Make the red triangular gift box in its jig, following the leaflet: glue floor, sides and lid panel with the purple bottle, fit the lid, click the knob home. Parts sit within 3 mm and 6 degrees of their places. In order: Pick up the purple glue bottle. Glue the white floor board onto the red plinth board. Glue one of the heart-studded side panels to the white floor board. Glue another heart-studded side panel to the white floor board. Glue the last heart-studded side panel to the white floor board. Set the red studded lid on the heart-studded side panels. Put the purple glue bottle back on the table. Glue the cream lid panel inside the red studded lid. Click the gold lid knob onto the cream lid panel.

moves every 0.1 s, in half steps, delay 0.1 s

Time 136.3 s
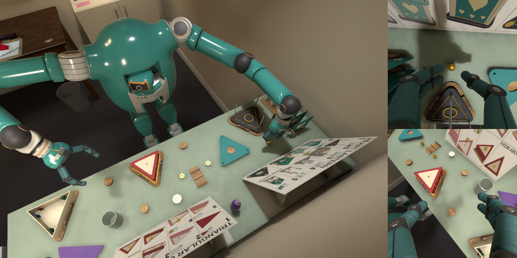C558 R395667318556582489480500402097t500443645i512556647m488557646e307606373 L585705368500600500411500454032t500525645i512476646m488476647e552649435

L500546500
L498536500
L500522500
L500512500
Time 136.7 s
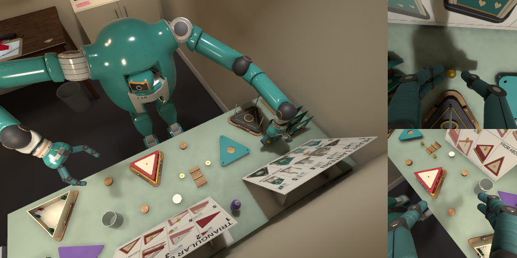C558 R395667318556582489480500402097t500443645i512556647m488557646e307606373 L584714368500600500411500454032t500525645i512476646m488476647e551653435

L500504500
hold
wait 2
L500502500
Lt500496500i500504500m500504500
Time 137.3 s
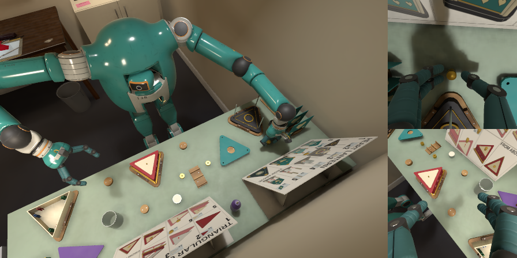C558 R395667318556582489480500402097t500443645i512556647m488557646e307606373 L585715368500600500411500454032t500525645i512476646m488476647e551653435

L498502502i500505500m500505500
Lt500496500m500505500
Lt500496500i500505500m500505500
Lt500496500i500505500m500505500
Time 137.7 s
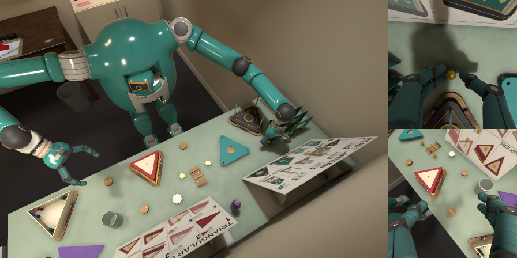C558 R395667318556582489480500402097t500443645i512556647m488557646e307606373 L584715368500600500411500454024t500521645i512481646m488481647e551654435

Lt500496500i500505500m500505500
Lt500496500i500505500m500505500
Lt500496500i500505500m500505500
Lt500496500i500505500m500502500
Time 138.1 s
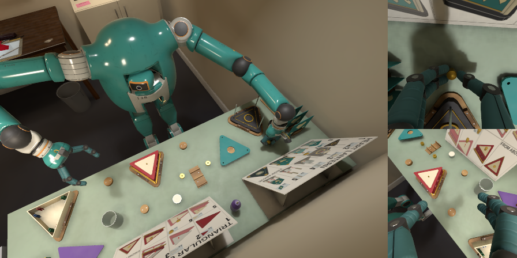C558 R395667318556582489480500402097t500443645i512556647m488557646e307606373 L584715368500600500411500454013t500516645i512486647m488486647e551654435

Lt500501500i500505500m500500499
Lt500496499i500502499m500504499
Lt500489496i500506497m500510497
Lt500486494i500507496m500510496
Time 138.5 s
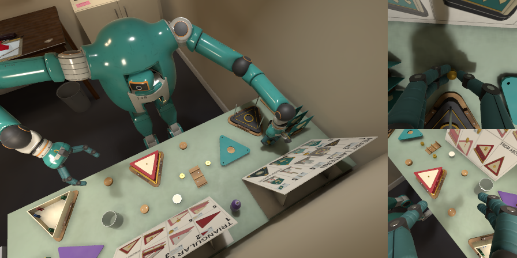C558 R395667318556582489480500402097t500443645i512556647m488557646e307606373 L584715368500600500411500454011t500516646i512489647m488487647e551654435

Lm500510496
Lt500488495i500508497m500511496
Li500509497
Lt500488495m500512496
L500498500
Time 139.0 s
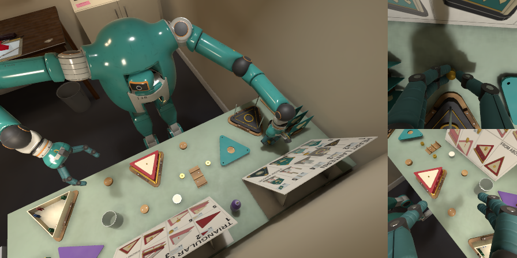C558 R395667318556582489480500402097t500443645i512556647m488557646e307606373 L584715368500600500411500454009t500514645i512489646m488487647e551654435

L500488500t500487494i500510496m500512495
L500474500m500513495
L498458500t500486494
L492446497500502500500
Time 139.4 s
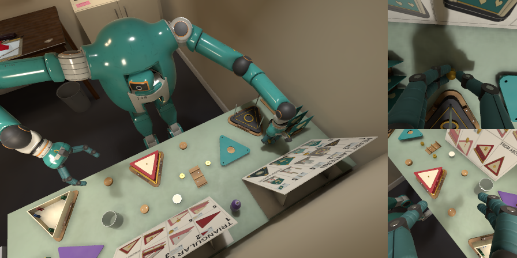C558 R395667318556582489480500402097t500443645i512556647m488557646e307606373 L584713368500600500411500454009t500514645i512489646m488487647e551653435

L476440494502510500500
L455446491502518500500t500485494i500511496e509480509
L433456487500528500500i500511495m500514494
R500500500 L415466484500536500500t500484493i500512495m500515494
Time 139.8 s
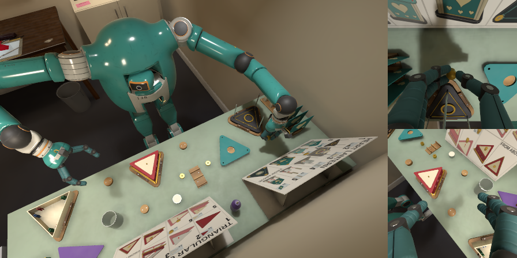C558 R395667318556582489480500402097t500443645i512556647m488557646e307606373 L579701367500600500408500460009t500514645i512490646m488487647e553649437

L401474481500540500500
L397480479502542500500
L395482479502542502500e493494481
L395484479500542502500e494484477
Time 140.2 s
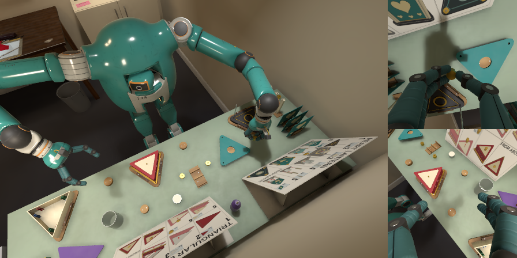C558 R395667318556582489480500402097t500443645i512556647m488557646e307606373 L559695363501600500401501488008t500514645i512490646m488487647e553650436

Re498506500 L395484479500542500500e494478474
L393488478500544500500e488480465
L395490479502544502500e483490459
L395486477500544502500e479484454
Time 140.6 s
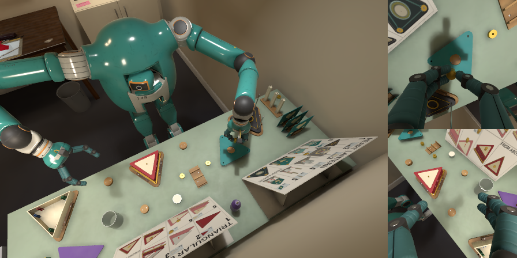C558 R395667318556582489480500402097t500443645i512556647m488557646e306607373 L536692358501600500402501520008t500514645i512490646m488487647e551646430

L395490479500542500500e475480452
L395488479500542500500e470484448
L393492478500542500500
L393494478500544502500
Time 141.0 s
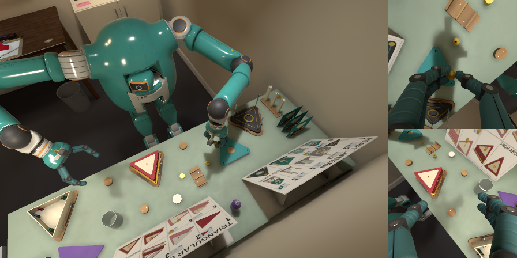C558 R395667318556582489480500402097t500443645i512556647m488557646e306606373 L514689353500600500413501550008t500514645i512490646m488487647e546642420

L393494476500544502500e456478443
L395496479502542500500e452472442
L395496479500542500500
L395498479500544500500
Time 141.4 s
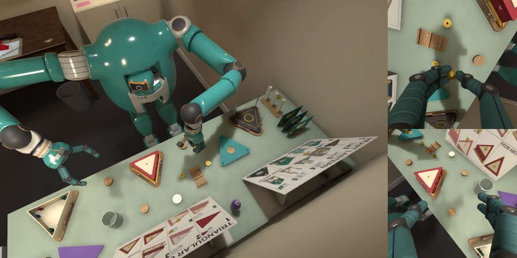C558 R395667318556582489480500402097t500443645i512556647m488557646e306607373 L491688349500600500434500575008t500514645i512490646m488487647e536639407

L395498479500544500500
L393498478500542500500
L393502478500542500500
L393504478500544502500
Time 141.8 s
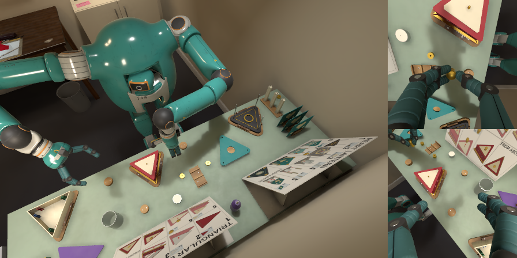C558 R395667318556582489480500402097t500443645i512556647m488557646e306607373 L468687344500600501461500592008t500514645i512490646m488487647e521638396

L397506479498542502500
L403508479498540500500
L417506482500534500500
L435504487500526500500
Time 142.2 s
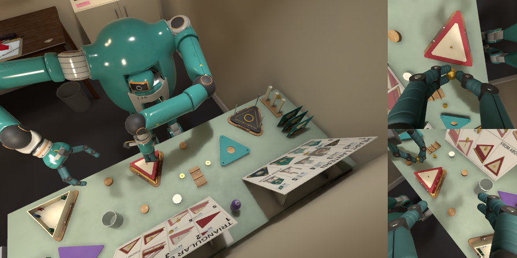C558 R395667318556582489480500402097t500443645i512556647m488557646e306607373 L446689339500600500492500600008t500514645i512490646m488487647e502637388

L462502493498514500500
hold
hold
L502502500500500502500
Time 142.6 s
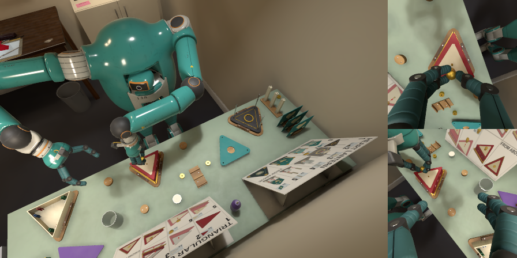C558 R395667318556582489480500402097t500443645i512556647m488557646e306607373 L437689338500600500504500600008t500514645i512490646m488487647e494636386

Le502494500
L500500500
hold
L500504500
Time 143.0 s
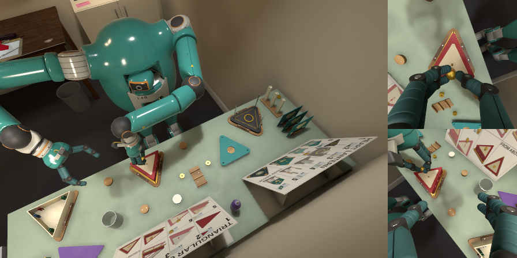C558 R395667318556582489480500402097t500443645i512556647m488557646e306606373 L437689337500600500504500600008t500514645i512490646m488487647e494636386

L502520500
L502538500
L502540500
L500530500
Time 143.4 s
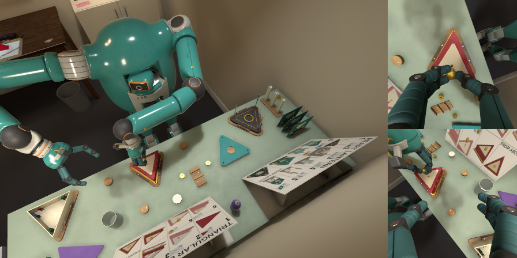C558 R395667318556582489480500402097t500443645i512556647m488557646e307606373 L437694338499600500504500600008t500514645i512490646m488487647e494638386

L500520500
L500512500
hold
hold
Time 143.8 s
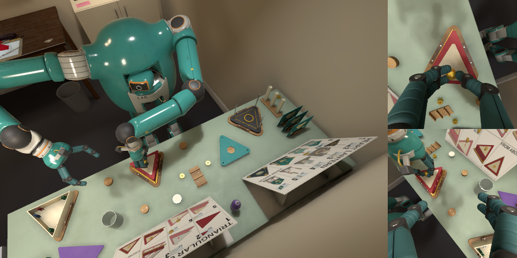C558 R395667318556582489480500402097t500443645i512556647m488557646e306606373 L437698338499600500504500600008t500514645i512490646m488487647e494641387

hold
L502502502
hold
hold
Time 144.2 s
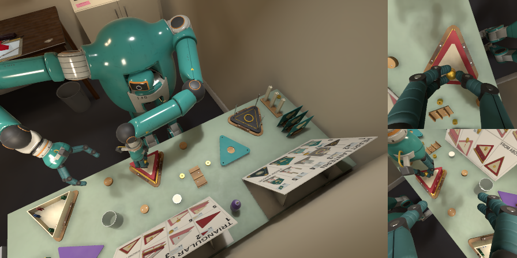C558 R395667318556582489480500402097t500443645i512556647m488557646e306606373 L438699338499600500504500600008t500514645i512490646m488487647e494641387

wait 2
L502502500
L502504500
L502506500
L500508500
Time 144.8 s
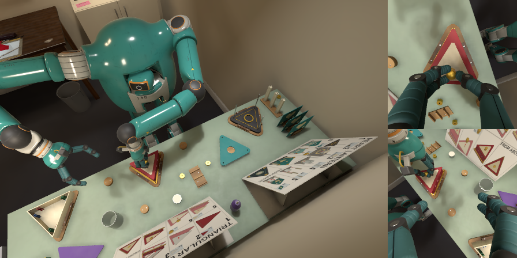C558 R395667318556582489480500402097t500443645i512556647m488557646e306606373 L438699338499600500504500600008t500514645i512490646m488487647e495641387

L500510500
L500510500
L500508500
hold
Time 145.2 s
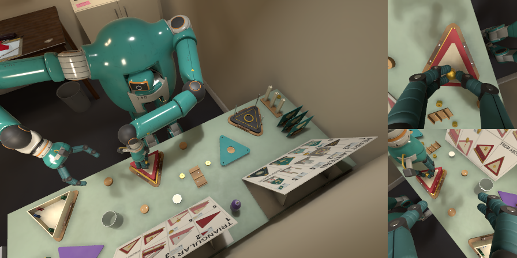C558 R395667318556582489480500402097t500443645i512556647m488557646e306606373 L438701338499600500504500600008t500514645i512490646m488487647e495642387

hold
L500506500
L500510500
L500514500
L500518500
L500520500
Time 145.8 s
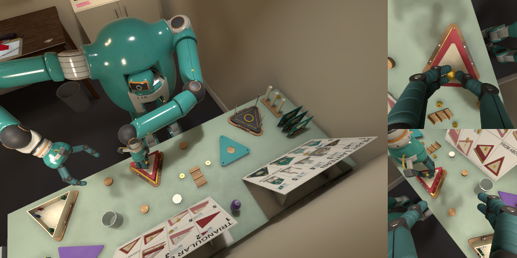C558 R395667318556582489480500402097t500443645i512556647m488557646e307606373 L438702338499600499504501600008t500514645i512490646m488488647e495643387

L500520500
hold
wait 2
L502512500
L502506500
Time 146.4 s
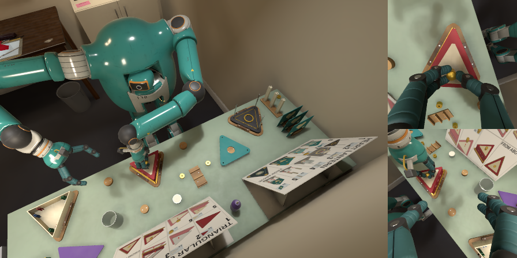C558 R395668319556582489480500402097t500443645i512556647m488557646e307606373 L438702338499600499504501600008t500514645i512490646m488488646e494643387

L502498500
L500494500
L500494500
hold
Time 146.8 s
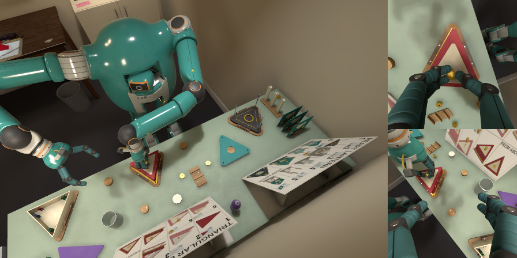C558 R395667318556582489480500402097t500443645i512556647m488557646e306607373 L438701338499600500504500600008t500514645i512490646m488488647e495643387

hold
hold
hold
L500500498
L500502498
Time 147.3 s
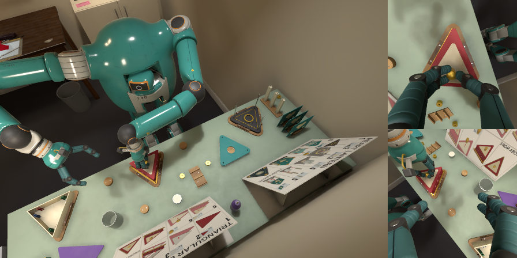C558 R395667318556582489480500402097t500443645i512556647m488557646e306607373 L438701338499600500504500600008t500514645i512490646m488488647e495642387

L500504498
hold
L500506500
hold
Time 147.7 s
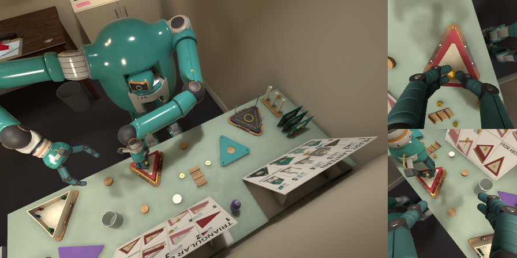C558 R395667318556582489480500402097t500443645i512556647m488557646e306606373 L438701337499600500504500600008t500514645i512490646m488488647e494643387

L500504500
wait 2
Lt500492497i500506498m500507498
Lt500501500i500501500m500501500
Lt500501500i500499500m500499500
Lt500502500i500497500m500497500
Lt500503500i500496500m500496500
Lt500508500i500489500m500491500
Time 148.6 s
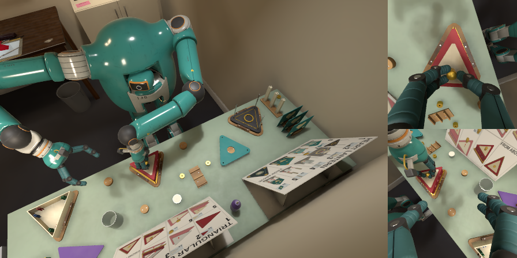C558 R395667318556582489480500402097t500443645i512556647m488557646e306606373 L438702337499600500504500600012t500516645i512489646m488486647e494643387

Lt500509500i500486500m500490499
Lt500506500i500491500m500493499
Lt500502500m500497500
hold
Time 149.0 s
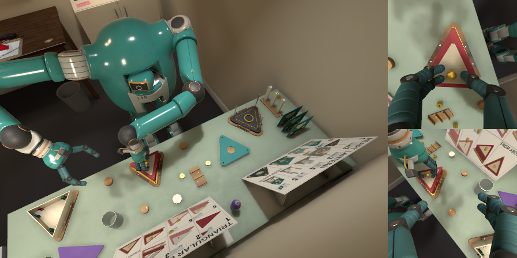C558 R395667318556582489480500402097t500443645i512556647m488557646e306606373 L438702337499600500504500600032t500525645i512476646m488477646e494643387

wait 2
L500484500
L500464502
L502450504498500500500
L503446510494500502500
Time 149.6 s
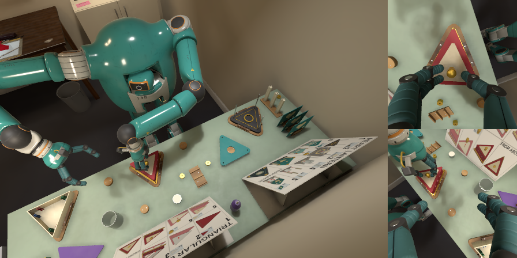C558 R395667318556582489480500402097t500443645i512556647m488557646e306606373 L438698338499600500504500600033t500525645i512476646m488476647e495641387

L507448521488500505500e544476505
L510450531479500507500
L513456541473500508500
L515462547471500510500
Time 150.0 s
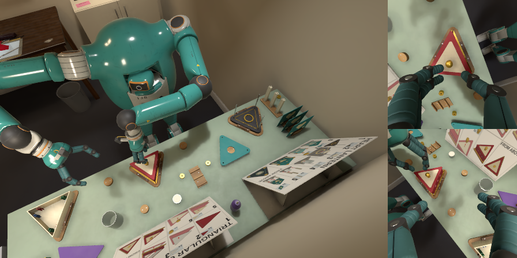C558 R395667318556582489480500402097t500443645i512556647m488557646e306607373 L439687341497599490504510599033t500525645i512476646m488476647e503636388

L517466547471500510500
L515468545471500510500
L511472539475500508500
L508478531481500507500
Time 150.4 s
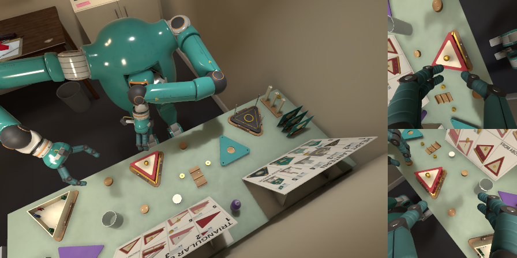C558 R395667318556582489480500402097t500443645i512556647m488557646e306607373 L442679351490594468502532595033t500525645i512476646m488476647e518637394

L505488516490500503500
hold
hold
hold
